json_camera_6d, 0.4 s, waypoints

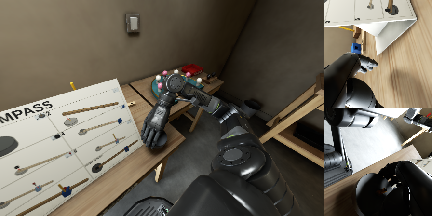R -22 117 451, -19 74 65, -36 56 -74, 82, tips 15 -1 125, 21 96 125, 4 96 126, -12 90 122, -28 92 108. L -539 304 198, -50 43 75, -44 62 -65, 96, tips 15 12 123, 21 -106 124, 4 -106 125, -13 -107 122, -28 -104 102. Base. Head -41 38. Camera 469, 9 -72 -69
{"right": {"position": [-0.022, 0.117, 0.451], "rotation": [0.912, 0.379, -0.157, -0.362, 0.562, -0.744], "gripper": 0.082, "thumb": [0.015, -0.001, 0.125], "index": [0.021, 0.096, 0.125], "middle": [0.004, 0.096, 0.126], "ring": [-0.012, 0.090, 0.122], "little": [-0.028, 0.092, 0.108]}, "left": {"position": [-0.539, 0.304, 0.198], "rotation": [0.749, 0.651, 0.120, -0.439, 0.624, -0.647], "gripper": 0.096, "thumb": [0.015, 0.012, 0.123], "index": [0.021, -0.106, 0.124], "middle": [0.004, -0.106, 0.125], "ring": [-0.013, -0.107, 0.122], "little": [-0.028, -0.104, 0.102]}, "base": [0.000, 0.000, 0.000], "head": [-0.714, 0.659]}

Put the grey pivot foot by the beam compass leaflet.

{"right": {"position": [-0.022, 0.133, 0.447], "rotation": [0.990, 0.143, -0.010, -0.105, 0.675, -0.731], "gripper": 0.067, "thumb": [0.016, 0.039, 0.121], "index": [0.020, 0.070, 0.125], "middle": [0.005, 0.081, 0.125], "ring": [-0.012, 0.091, 0.122], "little": [-0.028, 0.092, 0.108]}, "left": {"position": [-0.539, 0.304, 0.198], "rotation": [0.749, 0.651, 0.122, -0.439, 0.625, -0.645], "gripper": 0.096, "thumb": [0.015, 0.012, 0.123], "index": [0.021, -0.106, 0.124], "middle": [0.004, -0.106, 0.125], "ring": [-0.013, -0.107, 0.122], "little": [-0.028, -0.104, 0.102]}, "base": [0.000, 0.000, 0.000], "head": [-0.714, 0.659]}
